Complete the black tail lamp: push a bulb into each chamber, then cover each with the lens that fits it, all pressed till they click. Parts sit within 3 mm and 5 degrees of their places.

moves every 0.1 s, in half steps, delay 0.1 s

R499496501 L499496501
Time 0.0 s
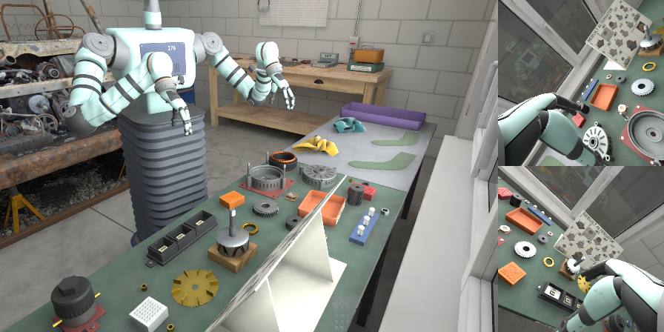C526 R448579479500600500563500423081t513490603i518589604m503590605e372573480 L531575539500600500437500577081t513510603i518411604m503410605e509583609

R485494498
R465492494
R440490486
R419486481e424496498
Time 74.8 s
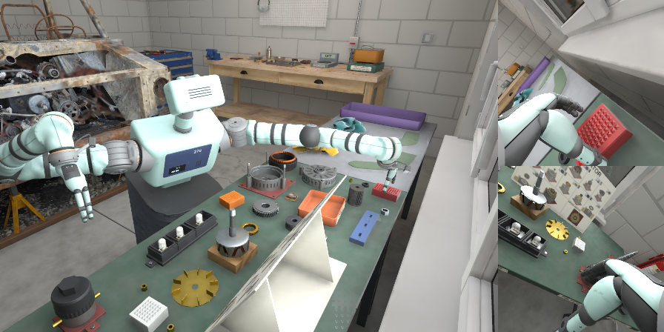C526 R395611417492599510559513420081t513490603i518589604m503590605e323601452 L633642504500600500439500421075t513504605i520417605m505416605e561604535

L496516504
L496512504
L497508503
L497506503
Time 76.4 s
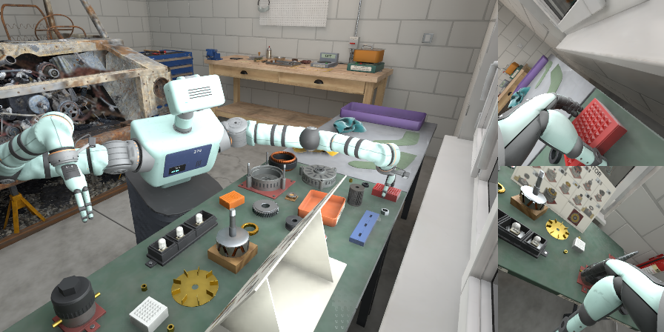C526 R395611417492599510559513420081t513490603i518589604m503590605e323601452 L634648504500600500439500421076t513505605i520417605m505416605e561607535

Li500505500
Lt500498499i500505500m500505500
Lt500497499i500505500m500505500
Li500505500m500505500
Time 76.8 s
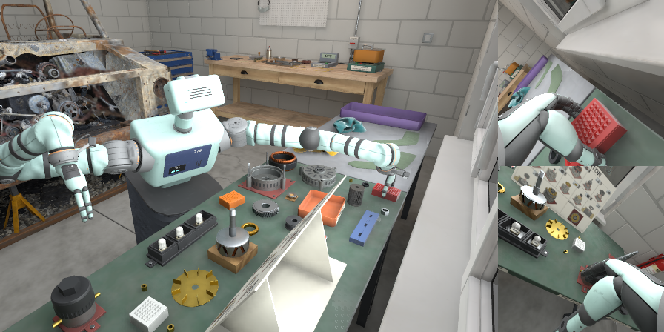C526 R395611417492599510559513420081t513490603i518589604m503590605e323601452 L634648504500600500439500421063t513500605i520425605m505423605e561607535

Lt500495500i500505500m500505500
Lt500494500i500505500m500505500
Lt500494500i500505500m500505500
Lt500499500i501500500m500505500
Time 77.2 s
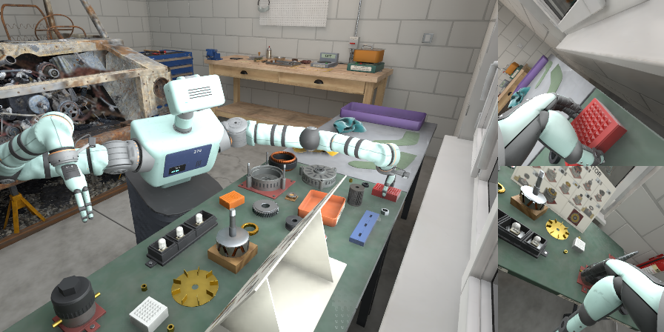C526 R395611417492599510559513420081t513490603i518589604m503590605e323601452 L634648504500600500439500421055t513497604i520429605m505428605e561607535

Lt500493500i500503500m500502499
Lt501482500i499508500m500507499
Lt501471497i499513499m500511498
Lt502470495i499514498m500513497
Li499516498m500514497
hold
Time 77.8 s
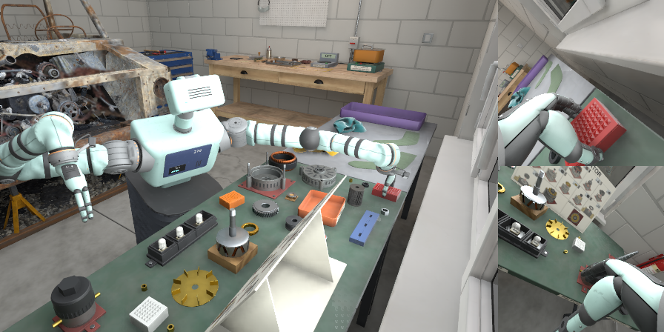C526 R395611417492599510559513420081t513490603i518589604m503590605e323601452 L634648504500600500439500421052t513494604i520429605m506429605e561607535

Lm499515497
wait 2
L496490501
L496480501
L497470503
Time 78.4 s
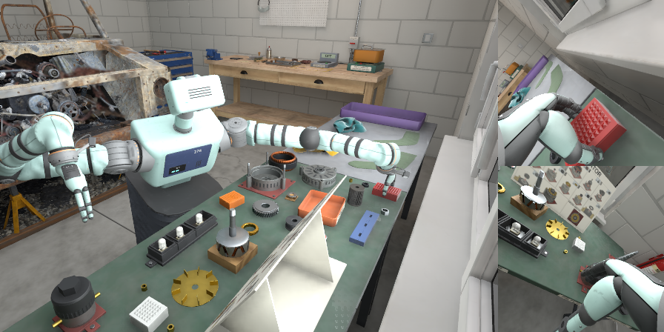C526 R395611417492599510559513420081t513490603i518589604m503590605e323601452 L633646504500600500439500421052t513494604i520429605m505429605e561606535

L497458503500502500500
L494434502500510500500
L486412499500516500500
L461412492500520500500
